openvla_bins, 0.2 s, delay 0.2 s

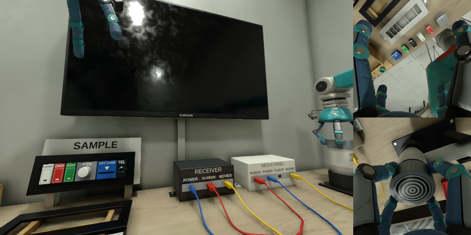R 593 92 430, 0 100 -9, 62 -7 -79, 53, tips 0 -32 123, 33 0 123, 0 34 123, -33 0 123. L -160 -131 152, 0 100 -9, 95 3 32, 126, tips 0 73 123, 73 0 123, 0 -73 123, -73 0 123. Base. Camera 218, 0 -100 9

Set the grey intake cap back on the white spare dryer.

129 128 128 128 159 125 79 128 120 130 138 128 131 128 139 131 117 128 131 128 128 128 128 128 128 255 128 128 128 128 128 128 128 128 128 128 128 128 128 128 128
